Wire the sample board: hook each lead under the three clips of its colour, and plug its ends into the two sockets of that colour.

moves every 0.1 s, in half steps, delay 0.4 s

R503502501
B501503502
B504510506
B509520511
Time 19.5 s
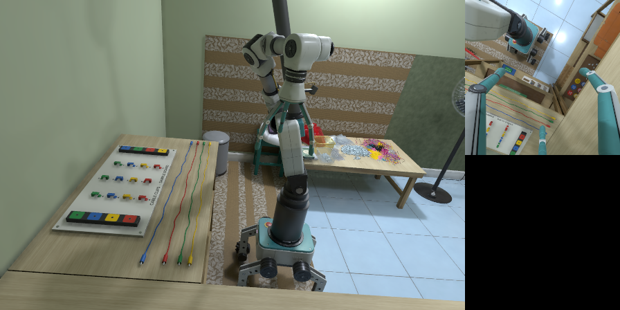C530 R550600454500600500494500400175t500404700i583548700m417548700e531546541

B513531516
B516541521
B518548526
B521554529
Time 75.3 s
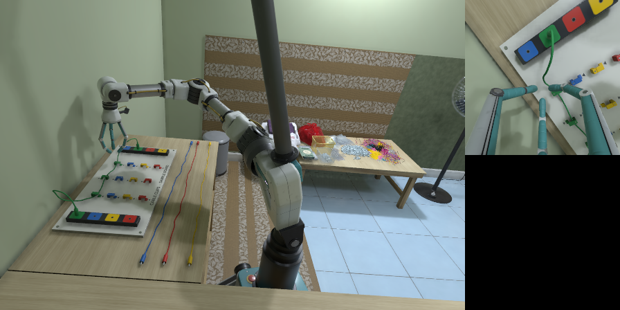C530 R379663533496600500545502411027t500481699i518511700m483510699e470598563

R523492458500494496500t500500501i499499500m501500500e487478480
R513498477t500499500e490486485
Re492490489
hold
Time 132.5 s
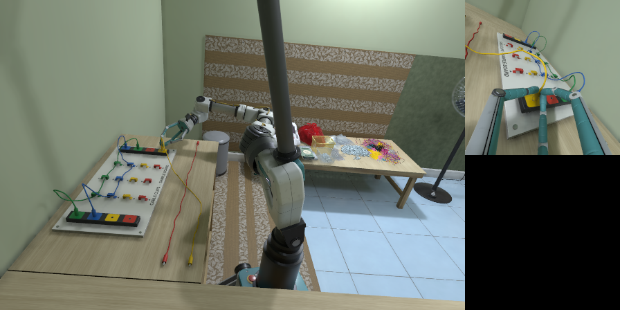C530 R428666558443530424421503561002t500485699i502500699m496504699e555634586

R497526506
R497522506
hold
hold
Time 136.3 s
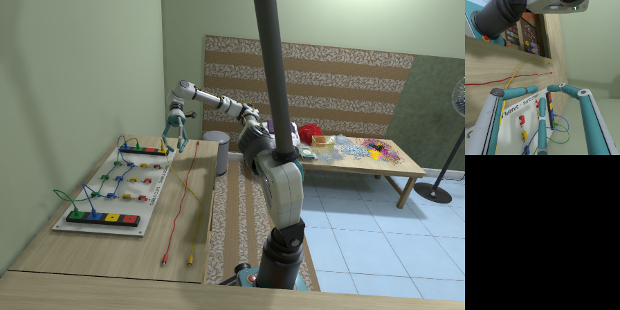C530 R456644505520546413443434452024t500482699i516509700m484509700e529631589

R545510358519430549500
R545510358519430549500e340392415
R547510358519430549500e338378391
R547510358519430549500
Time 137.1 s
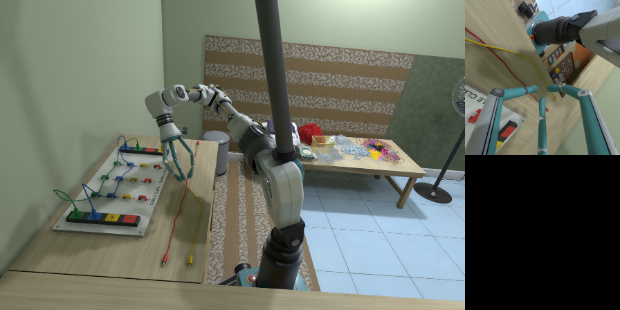C530 R470649462540580455533442425024t500482699i516509700m484509700e485605575

R555518360518430547500e427392251
R553532365517432545500e452412243
R551552378515438542500e472438259
R536572415510456531500e480476316
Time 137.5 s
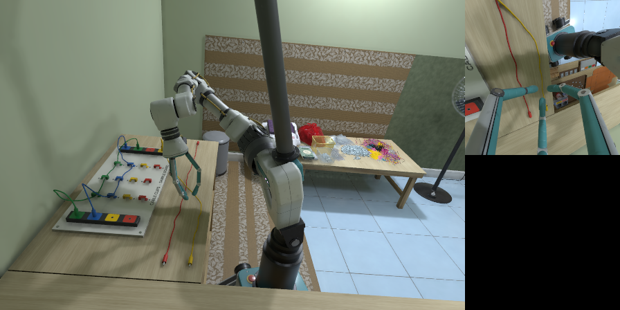C530 R476651440528594480573465441024t500482699i516509700m484509700e462585548

R521582455e483506378
R509564486e486516435
Re491512466
R502514504498498501500
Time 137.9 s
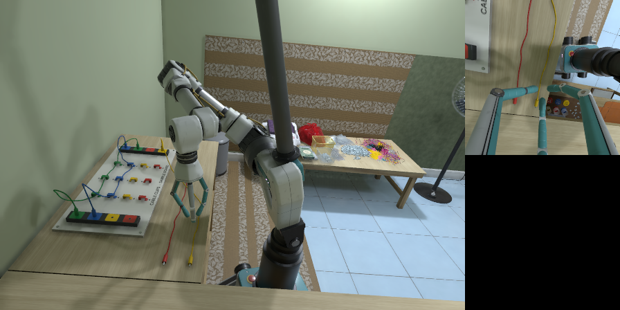C530 R483656419507600498596492472024t500482699i516509700m484509700e453570510

hold
hold
hold
R501512484
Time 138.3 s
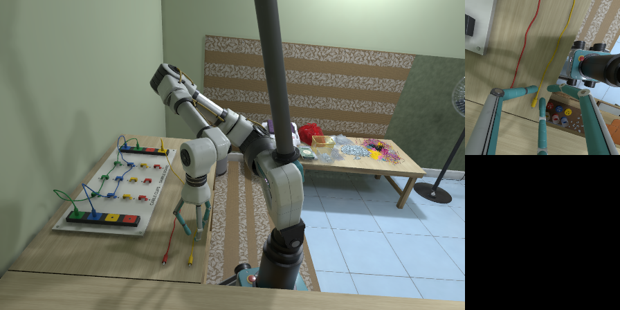C530 R485667413500600500598500482024t500482699i516509700m484509700e451570498

R501522463500498500500
R501536443
R500544436502496499500e493518406
R502548452e493524418
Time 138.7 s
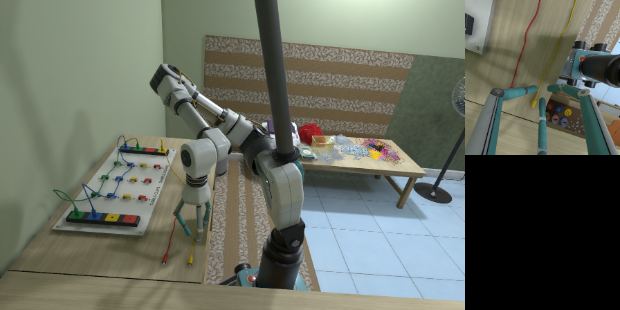C530 R485667413500600500599500483024t500482699i516509700m484509700e451570497

R501548472e494522438
R502542490
R502530499
R502518504
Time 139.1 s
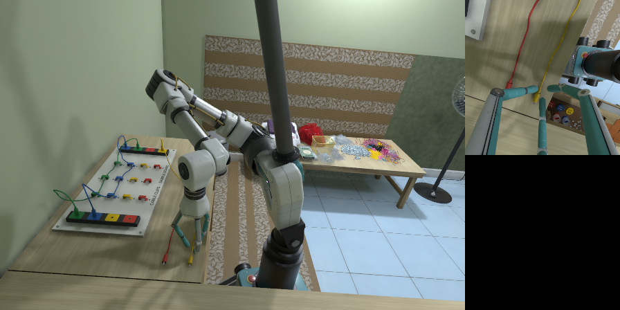C530 R485672404500600501599500484024t500482699i516509700m484509700e449573488

hold
hold
Rt500502500i497498500m503499500
Rt500504500i495497500m505498500
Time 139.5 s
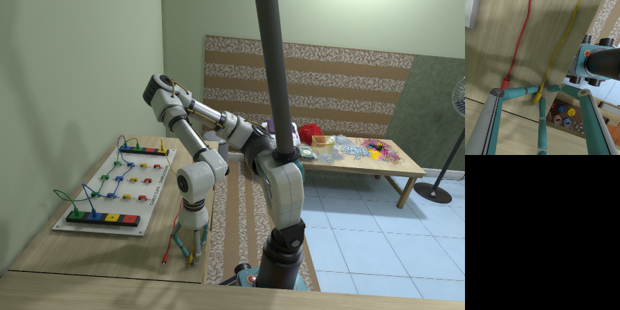C530 R485679402500600501599500485024t500482699i516509700m484509700e448576482

Rt500504500
Rt500504500i495497500m504497500
Rt500501500i495497500m504497500
Rt500499500i495497500m500499500
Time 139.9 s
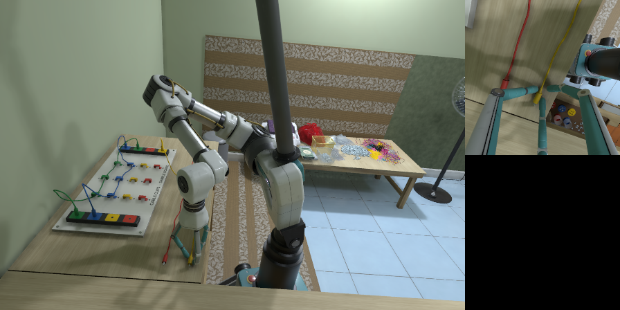C530 R485679402500600501599500485021t500483699i515508700m485509700e448576483

R502504504i495497500
Ri495497500
Rt500503500i497498499m504497499
Rt500507498i493496496m510495497
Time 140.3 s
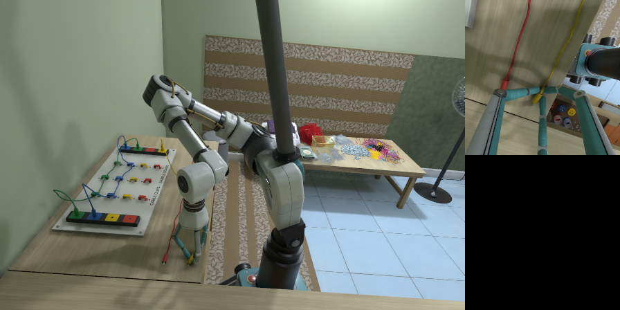C530 R485679402500600501599500485013t500486700i508505700m488507700e448576483

Rt500511496i488493494m514492495
Rt500512496i488493494m513492495
hold
hold
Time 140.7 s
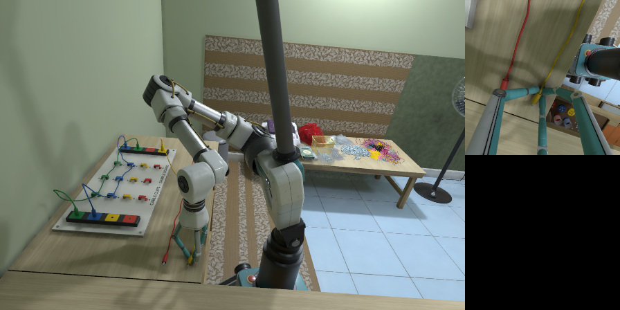C530 R485679402500600501599500485008t500485700i504502699m489506699e448576483

R500472504496492505500t500507498i493495497m506495497
R499438507493484508500
R497394511487472514500e523452540
R495362516483462516500e529446559
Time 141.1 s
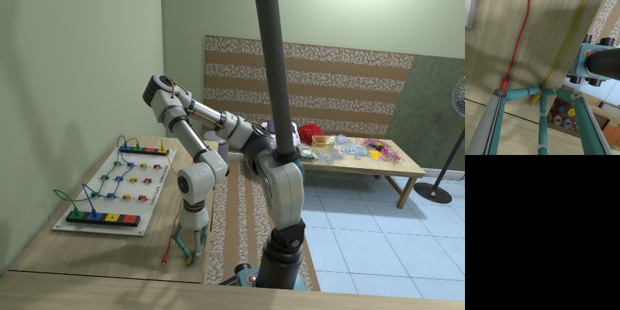C530 R485679402500600501599500485003t500487699i502502698m494505698e448576482

R494344519482458517500e533446571
R494336519483456518500e532454569
R493334517481454519500e532462569
R489334517482454521500t500508498i492494497m508494497e529470564
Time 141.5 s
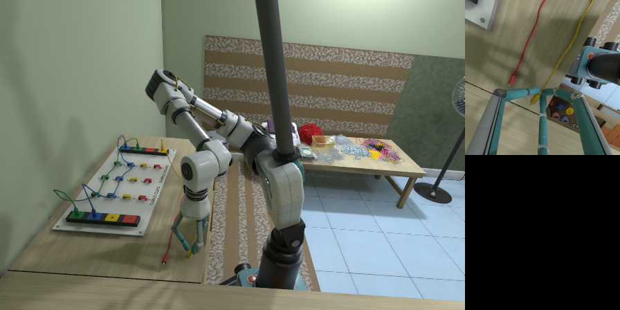C530 R484668402495600496600504495004t500487699i502502698m493505698e450572487

R473338514482458521500t500507498i493495497m506495497e526478554
R453346509484466522500e521484543
R423370500488480524500t500508498e514488522
R393396491493492524500e506492499
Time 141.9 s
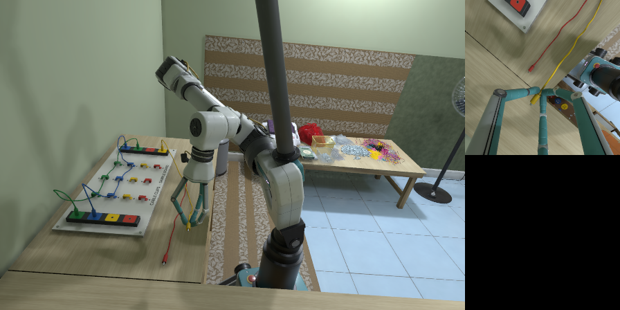C530 R482642404488598483597515518004t500487699i502502698m493505698e455564501

R370430481495508525500e499494478
R353458474499518523500e492498459
R345482472501526522500t500508497i492494496m508494497e488500448
R346502471502528521500t500509497i491493496m509493497e484504440
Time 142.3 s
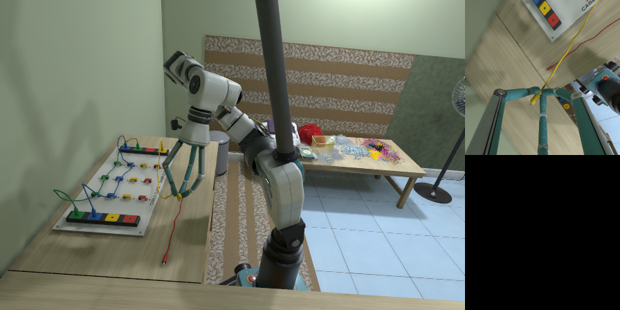C530 R473618404480594472590529533004t500487699i502502699m493505698e459562513

R364542475505522522500t500510497i489492495m510492496e478514437
R390584481508514523500t500511496m511492495e472526443
R429626490510504519500i488492494e466538453
R465646498513498516500e464544453
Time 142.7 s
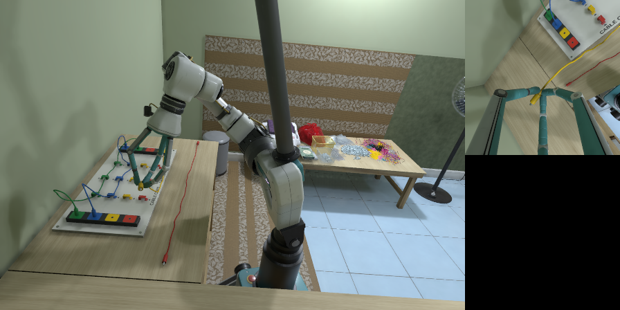C530 R449610399467591474588540525004t500488699i502503699m493505698e459562511

R490640503513494511500t500507498i493494497m507495497e468542456
R501618506511492508500
R503578505507494505500
R503542505
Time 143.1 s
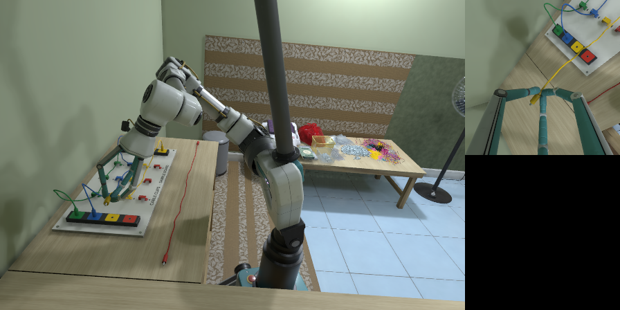C530 R431623396455587482585548521003t500488699i502502698m494505698e455566504

hold
hold
hold
hold
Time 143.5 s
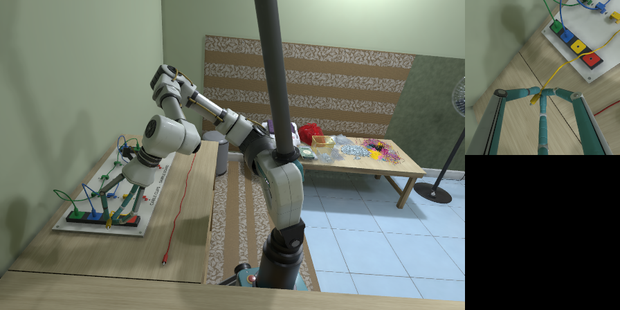C530 R430641397452586485582550526003t500488699i502502699m494505699e450572501

R473504501503508505500
R444512498507516510500
R411526490507520514500
R392540485507520517500e488518427
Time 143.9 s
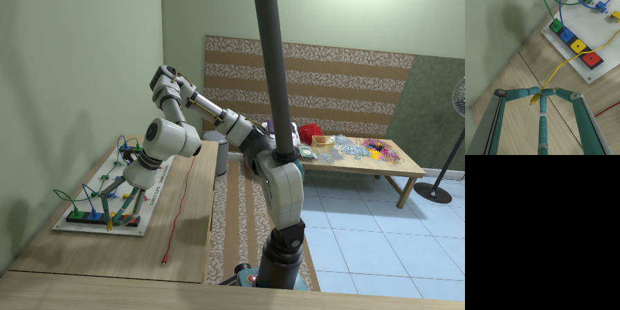C530 R430642397452586485582551527003t500487699i502502699m494505699e450573501

R389552478503514519500e481532433
R395558472496506518500t500508497i492494496m508494497e479544443
R404566469492498515500t500510497i490493495m509493496
R411566468490492515500t500511496i489492494m510492495
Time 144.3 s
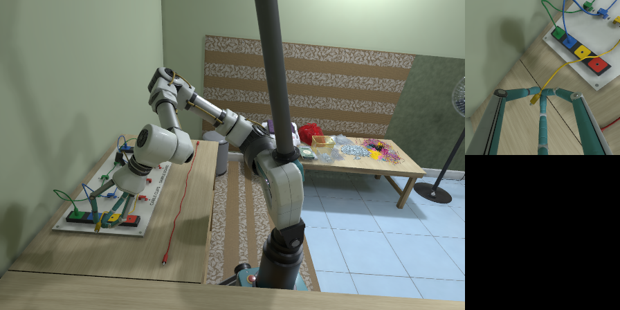C530 R420644396447584492581554522003t500487699i502502699m494505699e449573497

R419558475494488514500i488492494m511492495
R429542486504486512500t500509497i490493496m509493496
R458494515528484506500t500507498i493494497m507495497
R493444547552482500500t500508498i492494497m508494497
